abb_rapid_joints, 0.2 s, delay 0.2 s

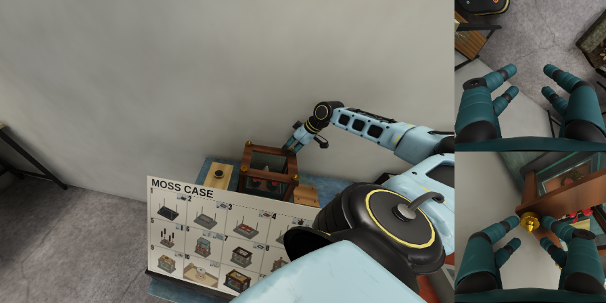R joints 94 110 -105 95 96 -60 -120, 363 -598 207, 35 4 -94, -20 98 -4, 30, tips 19 -23 131, 19 23 131, -19 23 131, -19 -23 131. L joints 123 76 -122 103 -82 89 109, 444 393 297, 1 0 -100, 10 100 0, 36, tips 19 26 131, 19 -26 131, -19 -26 131, -19 26 131. Torso joints 795. Base. Head -39 44. Camera 116 -52 699, 56 -45 -70, -62 -78 0
T_ROB_R: MoveAbsJ [94.4,110.1,-104.8,94.9,96.0,-60.2,-119.8], vmax, fine, tool0;
T_ROB_R: g_MoveTo 29.9;
T_ROB_R: Set_thumb [18.7,-22.9,131.5];
T_ROB_R: Set_index [18.6,23.2,130.8];
T_ROB_R: Set_middle [-18.6,22.7,130.9];
T_ROB_R: Set_ring [-18.6,-22.7,130.7];
T_ROB_L: MoveAbsJ [123.1,75.9,-121.6,103.1,-82.5,88.6,109.4], vmax, fine, tool0;
T_ROB_L: g_MoveTo 35.6;
T_ROB_L: Set_thumb [18.8,25.6,131.2];
T_ROB_L: Set_index [18.6,-26.2,131.0];
T_ROB_L: Set_middle [-18.6,-26.1,131.3];
T_ROB_L: Set_ring [-18.6,25.7,131.0];
Set_torso [794.6];
Set_base [0.0,0.0,0.0];
Set_head [-38.7,44.1];

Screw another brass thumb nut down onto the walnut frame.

T_ROB_R: MoveAbsJ [96.0,103.7,-106.0,82.9,108.5,-71.4,-158.9], vmax, fine, tool0;
T_ROB_R: Set_index [18.6,23.3,130.7];
T_ROB_R: Set_middle [-18.6,22.9,130.8];
T_ROB_R: Set_ring [-18.6,-22.3,130.7];
T_ROB_L: MoveAbsJ [123.2,76.1,-121.6,103.3,-82.6,88.7,109.4], vmax, fine, tool0;
T_ROB_L: Set_thumb [18.8,25.6,131.1];
T_ROB_L: Set_index [18.6,-25.8,130.9];
T_ROB_L: Set_middle [-18.6,-25.9,131.2];
T_ROB_L: Set_ring [-18.6,25.3,130.9];
Set_base [-0.1,-0.1,0.0];
